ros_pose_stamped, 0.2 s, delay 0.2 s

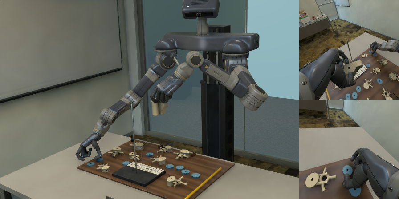R 668 -262 31, 27 32 -91, 76 -65 0, 29, tips 16 17 107, 16 77 107, 6 43 74, -10 40 66, -21 39 60. L 520 69 334, -13 -41 -91, -96 30 0, 17, tips 17 -24 107, 18 -68 108, 6 -45 63, -10 -43 56, -22 -41 51. Base. Camera 1765 1023 780, -75 -61 -27, -62 78 -6
right_pose: {position: {x: 0.6675, y: -0.2618, z: 0.0307}, orientation: {x: -0.886, y: -0.411, z: -0.195, w: 0.090}}
right_gripper: {position: 0.0288}
right_thumb: {thumb_x: 0.0160, thumb_y: 0.0165, thumb_z: 0.1067}
right_index: {index_x: 0.0160, index_y: 0.0772, index_z: 0.1075}
right_middle: {middle_x: 0.0061, middle_y: 0.0434, middle_z: 0.0743}
right_ring: {ring_x: -0.0102, ring_y: 0.0400, ring_z: 0.0664}
right_little: {little_x: -0.0215, little_y: 0.0390, little_z: 0.0596}
left_pose: {position: {x: 0.5205, y: 0.0694, z: 0.3344}, orientation: {x: 0.579, y: -0.785, z: 0.128, w: 0.176}}
left_gripper: {position: 0.0175}
left_thumb: {thumb_x: 0.0172, thumb_y: -0.0238, thumb_z: 0.1071}
left_index: {index_x: 0.0185, index_y: -0.0680, index_z: 0.1084}
left_middle: {middle_x: 0.0061, middle_y: -0.0446, middle_z: 0.0630}
left_ring: {ring_x: -0.0105, ring_y: -0.0430, ring_z: 0.0558}
left_little: {little_x: -0.0219, little_y: -0.0414, little_z: 0.0507}
base: {forward: 0.0000, left: 0.0000, turn_left: 0.000}

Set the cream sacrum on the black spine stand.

right_pose: {position: {x: 0.6674, y: -0.2619, z: 0.0309}, orientation: {x: -0.886, y: -0.411, z: -0.195, w: 0.090}}
right_gripper: {position: 0.0285}
right_thumb: {thumb_x: 0.0158, thumb_y: 0.0161, thumb_z: 0.1063}
right_index: {index_x: 0.0155, index_y: 0.0771, index_z: 0.1075}
right_middle: {middle_x: 0.0061, middle_y: 0.0435, middle_z: 0.0739}
right_ring: {ring_x: -0.0102, ring_y: 0.0400, ring_z: 0.0665}
right_little: {little_x: -0.0211, little_y: 0.0391, little_z: 0.0596}
left_pose: {position: {x: 0.5797, y: 0.0325, z: 0.4016}, orientation: {x: 0.649, y: -0.728, z: 0.147, w: 0.161}}
left_gripper: {position: 0.0023}
left_thumb: {thumb_x: 0.0182, thumb_y: -0.0367, thumb_z: 0.1021}
left_index: {index_x: 0.0200, index_y: -0.0551, index_z: 0.1023}
left_ring: {ring_x: -0.0107, ring_y: -0.0433, ring_z: 0.0556}
left_little: {little_x: -0.0214, little_y: -0.0414, little_z: 0.0506}
base: {forward: -0.0002, left: -0.0002, turn_left: 0.000}
